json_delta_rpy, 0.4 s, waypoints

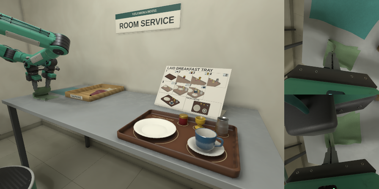R 429 2 92, 11 31 -94, 13 -94 -30, 2. L 524 14 90, -12 28 -95, 14 -94 -30, 3. Base. Camera -118 -1288 335, 83 49 -25, 51 -86 0

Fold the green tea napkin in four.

{"right": {"position": {"x": 3.5, "y": -27.4, "z": -17.4}, "rotation": {"roll": 4.7, "pitch": 0.7, "yaw": 0.0}, "grip": 0.00}, "left": {"position": {"x": 4.3, "y": -27.4, "z": -17.0}, "rotation": {"roll": 4.7, "pitch": 0.5, "yaw": 0.1}, "grip": 0.04}, "base": {"forward": -0.1, "left": 0.3, "turn_left": 0.0}}
